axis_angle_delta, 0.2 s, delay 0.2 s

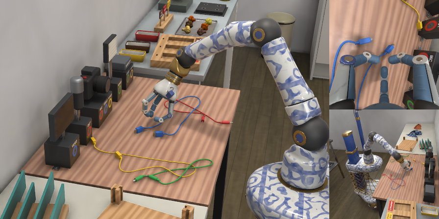R 601 -127 47, 38 41 -83, 91 -30 28, 22, tips 0 -19 133, 16 10 133, -16 10 132. Base. Camera 176 1529 989, 20 -86 -47, -97 -24 3

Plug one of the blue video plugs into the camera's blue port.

position: 2.0 0.5 -2.0; rotation: -0.21 0.23 -0.95 16.5; gripper: 2.3; thumb: 0.0 0.0 0.0; index: 0.0 0.0 0.0; middle: 0.0 0.0 0.0
base: 0.0 0.0 0.0
